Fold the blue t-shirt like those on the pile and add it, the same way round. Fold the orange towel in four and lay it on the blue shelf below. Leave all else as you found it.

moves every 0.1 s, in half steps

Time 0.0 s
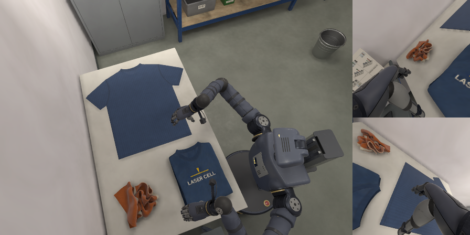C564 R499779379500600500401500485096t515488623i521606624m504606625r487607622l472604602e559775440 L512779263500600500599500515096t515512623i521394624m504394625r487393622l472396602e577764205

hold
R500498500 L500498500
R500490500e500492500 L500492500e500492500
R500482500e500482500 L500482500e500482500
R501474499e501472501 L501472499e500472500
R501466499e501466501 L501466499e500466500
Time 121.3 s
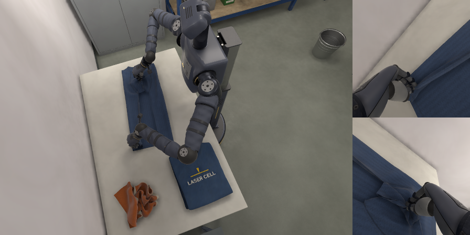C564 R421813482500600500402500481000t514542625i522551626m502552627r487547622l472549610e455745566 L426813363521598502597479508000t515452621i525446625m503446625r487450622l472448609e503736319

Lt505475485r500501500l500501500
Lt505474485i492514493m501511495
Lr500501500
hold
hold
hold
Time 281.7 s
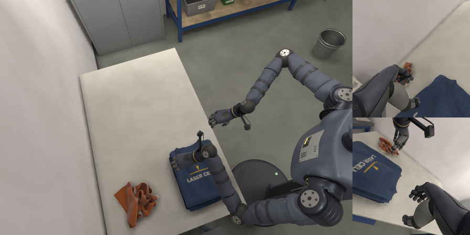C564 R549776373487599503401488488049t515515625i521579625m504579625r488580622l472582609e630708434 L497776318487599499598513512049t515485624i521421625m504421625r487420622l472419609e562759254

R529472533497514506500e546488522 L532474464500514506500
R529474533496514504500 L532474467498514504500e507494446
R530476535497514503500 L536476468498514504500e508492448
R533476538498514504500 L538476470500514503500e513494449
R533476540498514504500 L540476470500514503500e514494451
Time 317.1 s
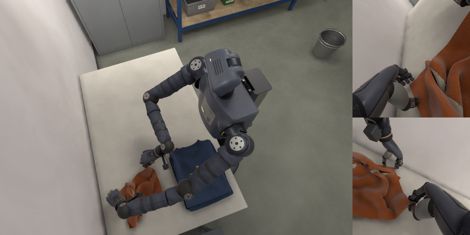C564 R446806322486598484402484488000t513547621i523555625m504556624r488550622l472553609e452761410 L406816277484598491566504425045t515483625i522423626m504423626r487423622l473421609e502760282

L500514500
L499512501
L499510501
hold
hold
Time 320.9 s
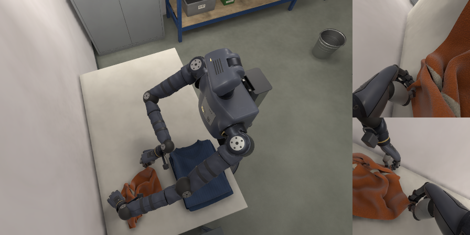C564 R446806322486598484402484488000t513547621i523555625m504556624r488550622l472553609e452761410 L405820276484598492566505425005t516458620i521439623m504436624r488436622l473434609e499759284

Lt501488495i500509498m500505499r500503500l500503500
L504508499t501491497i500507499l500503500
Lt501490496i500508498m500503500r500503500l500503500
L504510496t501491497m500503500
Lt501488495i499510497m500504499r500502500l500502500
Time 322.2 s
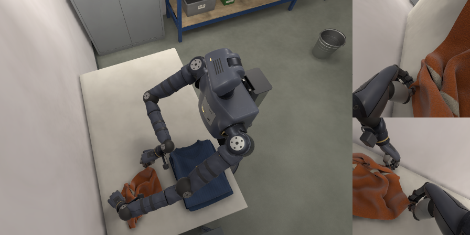C564 R446806322486598484402484488000t513547621i523555625m504556624r488550622l472553609e452761410 L406820276483598492566505425001t516456621i520439625m504441624r488444622l473442609e500759284

L504512496
Li501521492r500501500l500501500
L504512496t504473485m501509496r500502500l500502500
Lt503472485i500521492
L506512497m500510496
hold
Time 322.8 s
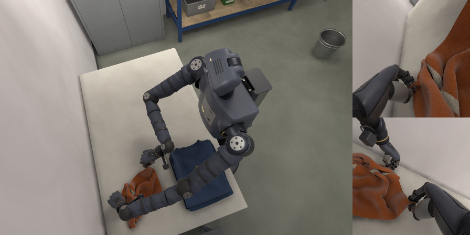C564 R446806322486598484402484488000t513547621i523555625m504556624r488550622l472553609e452761410 L406819275483598492566506425001t518456622i523439626m504442625r488446622l472444609e500759284

Lt502472484i497522491r500501500
Lt502471484l500501500
hold
Lm501511495
L506514500r500501500
hold
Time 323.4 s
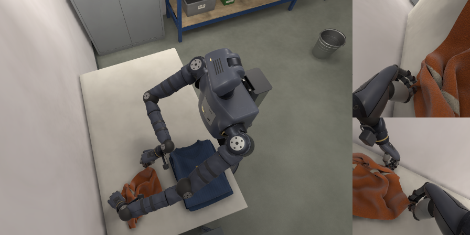C564 R446806322486598484402484488000t513547621i523555625m504556624r488550622l472553609e452761410 L406819275483598492567506426001t520457622i527441626m504441625r488447622l472445609e500759283

hold
R499498499 L504512499
R499492499e500490500 L504506499e500494503
R499482499e500478500 L503494500e501482501
R500470500e500468500 L503478500e501470501
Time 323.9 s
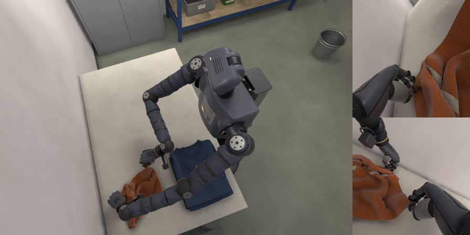C564 R446803322486598484402484488000t513547621i523555625m504556624r488550622l472553609e452759410 L406818275484598492566505425001t520457622i528441626m504441625r488448622l472445609e500758284

R501460501e500462500 L503460500e501464499
R501450501e500456500 L501448501e504462496
R500452500e500458500 L501452501e503462497
R500458500e500460500 L500458500e500460500
R500462500e500460500 L500462500e500460500
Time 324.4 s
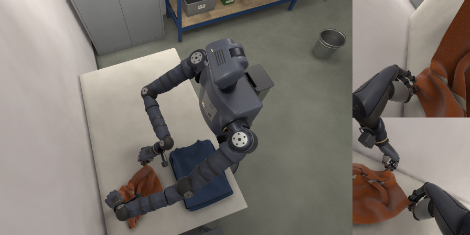C564 R446791322486598484402484488000t513547621i523555625m504556624r488550622l472553609e452748410 L406805275484598492567504425001t520457622i528441626m504441625r488448622l472445609e501747283

R500460500e500460500 L500460500e500460500
R500462500e500460500 L501462501e500460500
R500460500e500460500 L500460503e500460500
R500462500e500462500 L500462500e500462500
R500464500e501464501 L500462500e499464501
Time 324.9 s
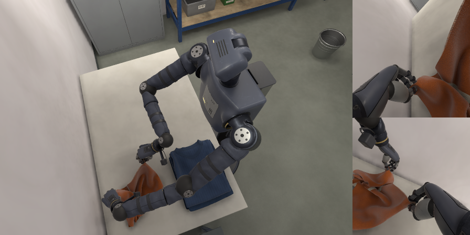C564 R446780322486598484402484488000t513547621i523555625m504556624r488550622l472553609e452737410 L406795275484598492567504425001t520457622i528441626m504441625r488448622l472445609e501736283

R501462501e501462501 L500462500e500462500
R501458501e500460500 L501460501e500462500
R500460500e500460500 L500460500e500460500
R500462500e500462500 L501462501e500462500
R500464500e500462500 L500464500e499462501
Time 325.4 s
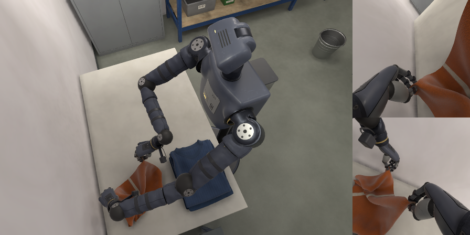C564 R446769322486598484402484488000t513547621i523555625m504556624r488550622l472553609e452726410 L407784275484598492566504425001t520457622i528441626m504441625r488448622l472445609e501726283

R500464500e500462500 L500464500e500462500
R500462500e500462500 L500462500e500462500
R501462501e501462501 L500460500e500462500
R501466501e501464501 L501466501e499462501
R500476500e503468500 L501476501e496462507
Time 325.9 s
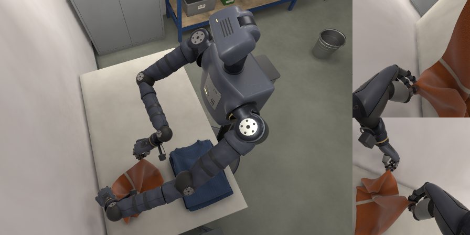C564 R446759322486598484402484488000t513547621i523555625m504556624r488550622l472553609e452716410 L407774275484598492566504425001t520457622i528441626m504441625r488448622l472445609e501715283

R500488500 L500488500e497476506
hold
hold
hold
hold
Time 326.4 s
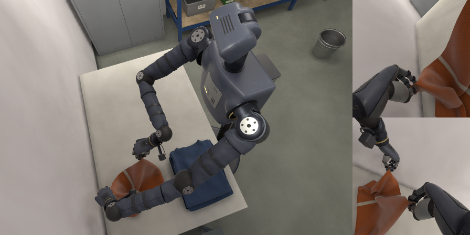C564 R446759322486598484402484488000t513547621i523555625m504556624r488550622l472553609e452714410 L406774275484598492566504425001t520457622i528441626m504441625r488448622l472445609e500712284

hold
hold
R498492513501498501500 L504486502500498500500
R495484524 L508474506501496501500
R494478534501498501500 L511468509503494500500
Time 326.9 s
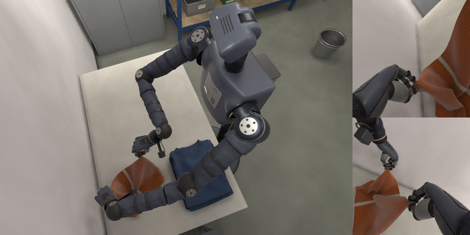C564 R445757325486598485402484487000t513547621i523555625m504556624r488550622l472553609e451713412 L407770276484598492568505427001t520457622i528441626m504441625r488448622l472445609e504715282

R493476537 L514464512503494500500
R492476541501498501500 L515460513503492500500
R490474542504498502500 L515460513504492502500
R489472544e485478539 L514458514506492500500
R489472546501498501500e486476544 L515454516506492500500
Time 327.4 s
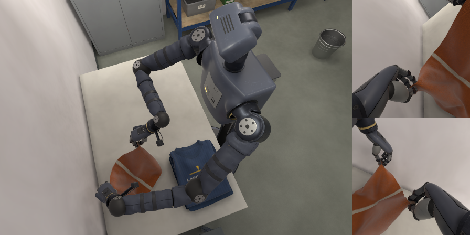C564 R442750337485598486403483485000t513547621i523555625m504556624r488550622l472553609e448709423 L411759279484599494573508433001t520457622i528441626m504441625r488448622l472445609e511719276

R486470552503498503500e488478548 L518452519504490502500
R486468555e489478552 L519452523503490500500
R484468556504498502500 L518452524506490500500
R482466559503498503500 L518450527506488500500
R480466560503498503500 L519452529506486500500
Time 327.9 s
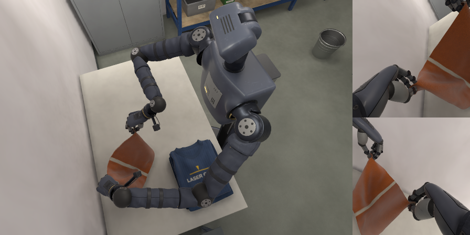C564 R438741352483598488403481483000t513547621i523555625m504556624r488550622l472553609e445703438 L416746286484599496580511441001t520457622i528441626m504441625r488448622l472445609e517721272

R480466560503496503500 L519452532506486503500
R479466562503496503500e503464569 L520454533506484503500
R476466564503496503500 L523454536506482503500
R474464569503494503500 L523454539506480503500l500501500
R474464572501494504500 L522456543506478503500
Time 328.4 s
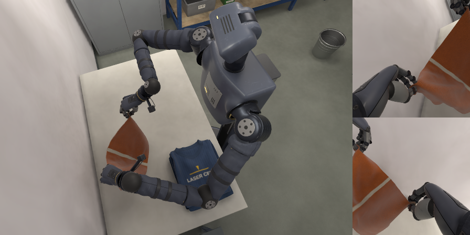C564 R431731370480597490405478478000t513547621i523555625m504556624r488550622l472553609e447694458 L422733296481598498589516457001t519457622i528441626m504441625r488448622l472446609e522723271

R474462574501494504500 L521458549506476503500
R471462577500494503500e542458590 L521458551507474504500t501470483
R468462577500494503500e549454589 L520458553507474504500
R470464576501494504500m500490496 L518460554504474504500
R471466574501492504500 L518464554504476504500
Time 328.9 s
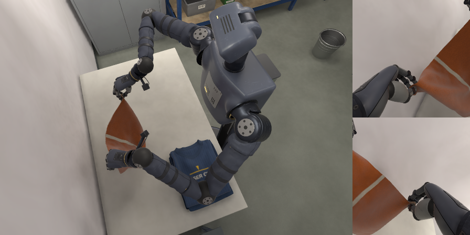C564 R423721391477597489407475472000t513547621i522555625m504556624r488550622l472553609e459684483 L427722310477597498595522480001t518457622i528441626m504441625r488448622l472446609e520726275

R470468573500492503500 L517468553504476504500
R470472570500494503500 L516472551504476504500
R470476564500496503500 L513474548504478504500m501512495
R473478559500496503500 L510476546503482503500
R475480555500494503500 L509480544503484503500
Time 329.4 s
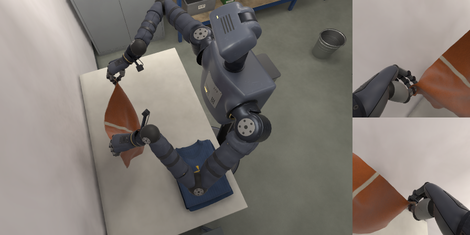C564 R415714409475596488410472467000t513547621i522555625m503556624r488550622l472553609e476678498 L431715324473596496596527501001t518457622i528442625m504441626r488448622l472446609e513727284

R476482550500494503500 L509482541503484503500
R476484548500496503500 L508484540501486501500
R476484545500498503500 L506484538500488503500e473484515
R478486543501498501500 L506486536500490503500e475474499
R479488539501496501500 L505488531501492501500e476470495
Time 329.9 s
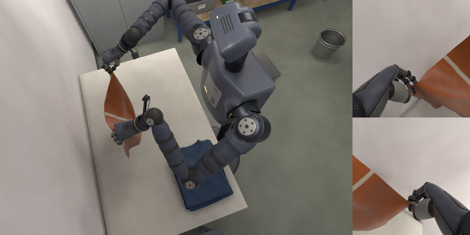C564 R408710422474596487411471464000t513547621i522555625m503556624r488550622l472553609e486675504 L433711334471596494595529513001t517457622i528442625m504441626r488448622l472446609e506724289

R481490535 L505490528501492501500e477470499
R481490532501498501500 L504492527501492501500e477476505
R482492531501498504500 L504492527501492501500e479480509
R482494528500498503500 L502494526501492501500e481482509
R485494525501498501500 L502494523501494501500e484482510
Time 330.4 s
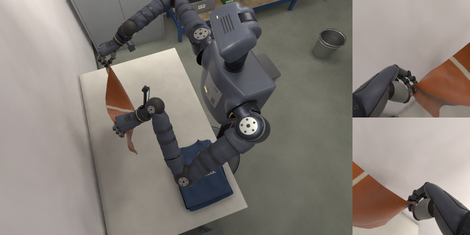C564 R403708430472595487413469461000t513547621i522555625m503556624r488550622l472553609e491673506 L433709342470595493593530521001t517457622i528442625m504441626r488448622l472446609e500718291

R488496520 L501496518501494501500e486484508
R490496515500498500500 L502498514e489486505
R494498508 L501498507500498500500e491490503
R498498504
hold
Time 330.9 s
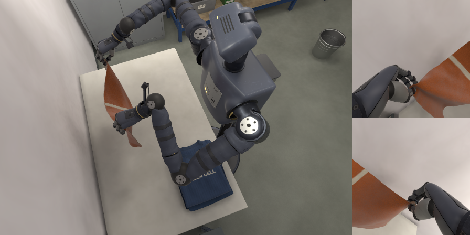C564 R401708434472595487413469460000t513547621i522555625m503556624r488550622l472553609e492673507 L433708344470595492592531523001t517457622i528442625m504441626r488448622l472446609e497715292

hold
hold
hold
R501500499
R503500497
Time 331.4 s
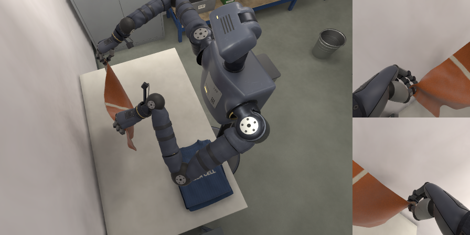C564 R401707433472595487413469460000t513547621i522555625m503556624r488550622l472553609e492673507 L433708344470595492592531523001t517457622i528442625m504441626r488448622l472446609e497715292

hold
hold
hold
hold
hold
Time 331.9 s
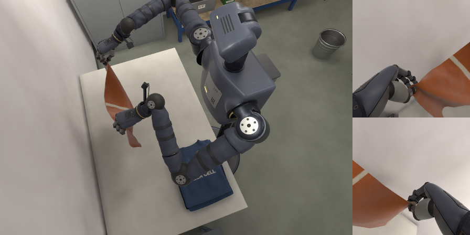C564 R401708433472595487413469460000t513547621i522555625m503556624r488550622l472553609e492673507 L433708344470595492592531523001t517457622i528442625m504441626r488448622l472446609e497715292

hold
hold
hold
hold
hold
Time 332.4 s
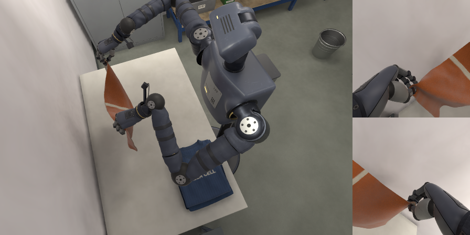C564 R401708433472595487413469460000t513547621i522555625m503556624r488550622l472553609e492673507 L433708344470595492592531523001t517457622i528442625m504441626r488448622l472446609e497715292

hold
hold
hold
hold
hold
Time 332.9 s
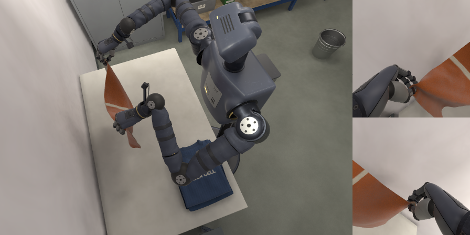C564 R401708433472595487413469460000t513547621i522555625m503556624r488550622l472553609e492673507 L433708344470595492592531523001t517457622i528442625m504441626r488448622l472446609e497715292

hold
hold
hold
hold
hold
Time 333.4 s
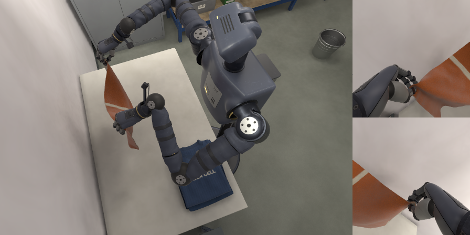C564 R401708433472595487413469460000t513547621i522555625m503556624r488550622l472553609e492673507 L433708344470595492592531523001t517457622i528442625m504441626r488448622l472446609e497715292

hold
hold
hold
hold
hold
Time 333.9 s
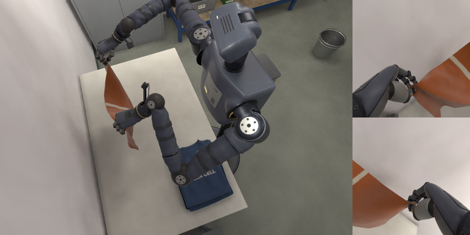C564 R401708433472595487413469460000t513547621i522555625m503556624r488550622l472553609e492673507 L433708344470595492592531523001t517457622i528442625m504441626r488448622l472446609e497715292

hold
hold
hold
hold
hold
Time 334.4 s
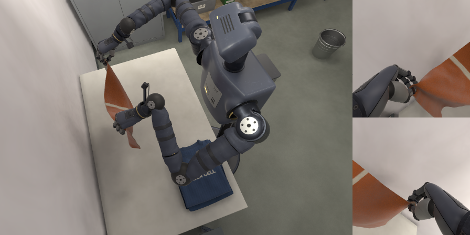C564 R401708433472595487413469460000t513547621i522555625m503556624r488550622l472553609e492673507 L433708344470595492592531523001t517457622i528442625m504441626r488448622l472446609e497715292

hold
hold
R496500507 L498502504e497494500
R491500514500500497500 L494504508501500499500e494490497
R488502520499498496500 L490504510503500497500e493486498
R485502522499498496500 L488506511506500497500e493486498
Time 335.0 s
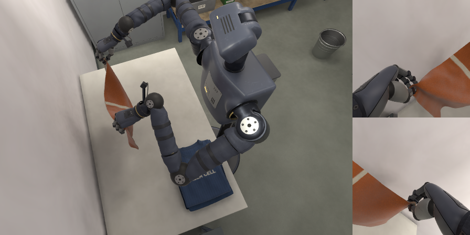C564 R400708436474596487413471460000t513547621i522555625m503556624r488550622l472553609e492673507 L432709345471596493593529524001t517457622i528442625m504441626r488448622l472446609e496713291

R484504526500500494500 L488508514506500497500e493488501
R484504529499500493500 L488508514504500496500e491488503
R482502531497500494500 L488506517504502496500e490486504
R481502532497500494500 L485508517504502496500e491488505
R481502532499498493500 L485508517507502496500e493488504
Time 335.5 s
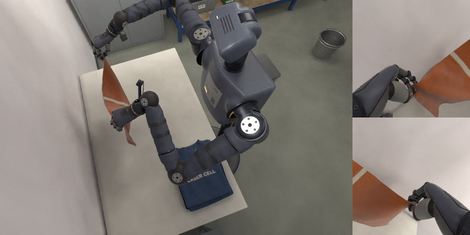C564 R395709444479597485412475460000t513547621i522555625m503556624r488550622l472553609e491673507 L429711350475597498594525524001t517457622i528442625m504441626r488448622l472446609e494709292

R482504531500498494500 L485508517507500496500e493488504
R484504529500500494500 L487508515504500496500t503469483e491488505
R484504529499500493500 L487506515504502496500e491488505
R484502526497498494500 L488506514506502497500e494494506
R485502525499498496500 L488506511506500497500r500501500
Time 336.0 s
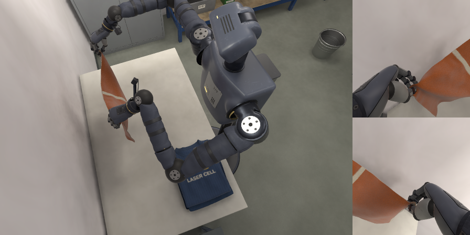C564 R390710452486598484411480459000t513547621i522555625m503556624r488550622l472553609e489673506 L425713354479598503595520524001t517457623i528442625m504441626r488448622l472446609e492706294

R488500520500500497500 L490506510
R493500515500500497500 L494504508503500497500
R497500508500500497500 L498502504
hold
R500500500
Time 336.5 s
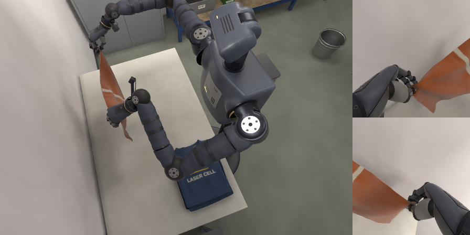C564 R388710456488598484410482459000t513547621i522555625m503556624r488550622l472553609e488674505 L423715356481598505595517525001t517457623i528442625m504441626r488449622l472446609e491707296

hold
hold
B495500500
B487500500
B478500500
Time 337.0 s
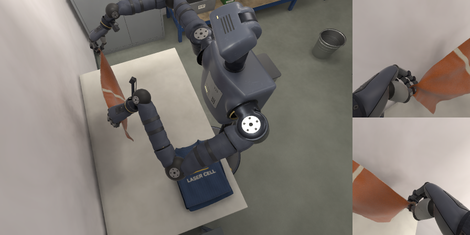C564 R389711456489598484410483459000t513547621i522555625m503556624r488550622l472553609e490674506 L424715357481598505595517525001t517457623i528442625m504441626r488449622l472446609e494707296

B469500500
B460500500
B453500500
R506496500 B447500500
B441500500
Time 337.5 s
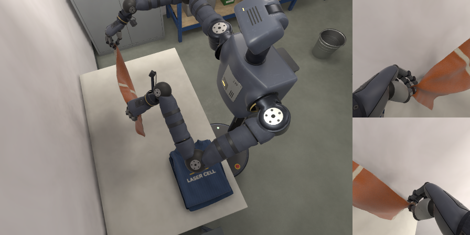C564 R412711464488598484410482459000t513547621i522555625m503556624r488550622l472553609e512674514 L447715365481598505595517525001t517457623i528442625m504441626r488449622l472446609e515707304

B437500500
B434500500
B432500500
B431500500
B432500500
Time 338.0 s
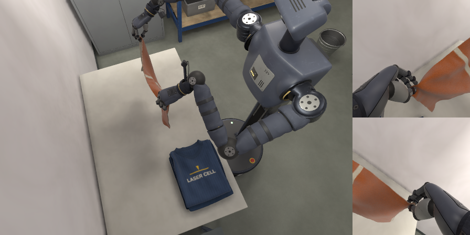C564 R446710477488598484410482459000t513547621i522555625m503556624r488550622l472553609e546674527 L481714378481598505595518525001t517457623i528442625m504441626r488449622l472446609e549707317

B435500500
B438500500
B442500500
B448500500
B455500500
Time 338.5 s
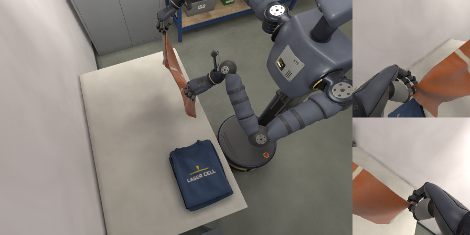C564 R478710489488598484410482459000t513547621i522555625m503556624r488550622l472553609e577674539 L513714390480598505595518525001t517457623i528442625m504441626r488449622l472446609e580707329

B462500500
B470500500
B479500500
B488500500
hold
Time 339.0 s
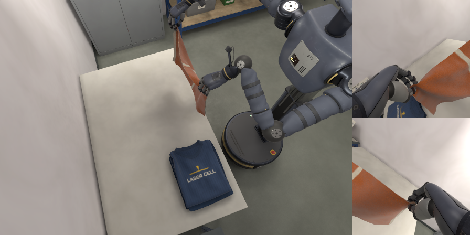C564 R492710494488598484410482459000t513547621i522555625m503556624r488550622l472553609e591674544 L527714395480598505595518525001t517457623i528442625m504441626r488449622l472446609e594707334

hold
hold
hold
hold
hold
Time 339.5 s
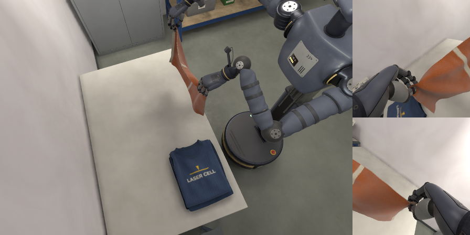C564 R491711494488598484410482459000t513547621i522555625m503556624r488550622l472553609e591674544 L526715395481598505595517525001t517457623i528442625m504441626r488449622l472446609e594707334

hold
hold
hold
hold
hold
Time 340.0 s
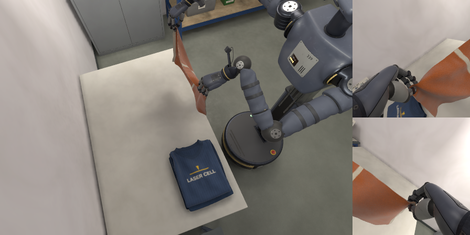C564 R491711494488598484410482459000t513547621i522555625m503556624r488550622l472553609e591674544 L526715395481598505595517525001t517457623i528442625m504441626r488449622l472446609e594707334

hold
hold
hold
hold
hold
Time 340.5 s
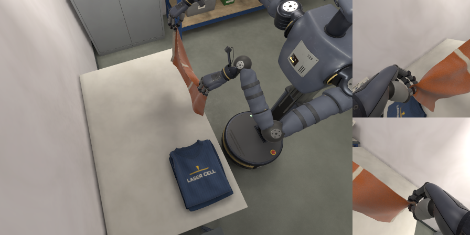C564 R491711494488598484410482459000t513547621i522555625m503556624r488550622l472553609e591674544 L526715395481598505595517525001t517457623i528442625m504441626r488449622l472446609e594707334

hold
hold
hold
hold
hold
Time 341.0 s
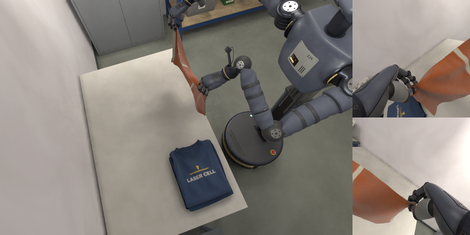C564 R491710494488598484410482459000t513547621i522555625m503556624r488550622l472553609e591674544 L526714395481598505595518525001t517457623i528442625m504441626r488449622l472446609e594707334

hold
hold
hold
hold
hold
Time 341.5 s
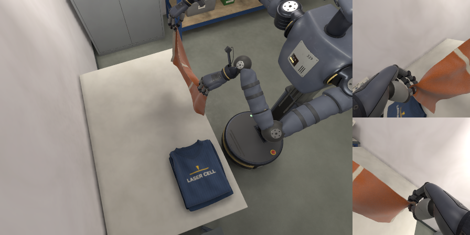C564 R491710494488598484410482459000t513547621i522555625m503556624r488550622l472553609e591674544 L526714395481598505595518525001t517457623i528442625m504441626r488449622l472446609e594707334

hold
hold
hold
hold
hold
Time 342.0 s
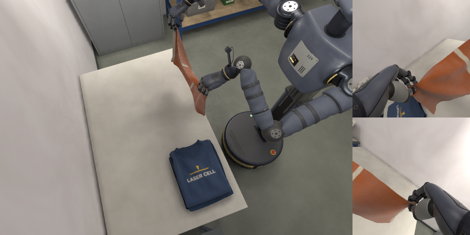C564 R491710494488598484410482459000t513547621i522555625m503556624r488550622l472553609e591674544 L526714395481598505595518525001t517457623i528442625m504441626r488449622l472446609e594707334

hold
hold
hold
hold
hold
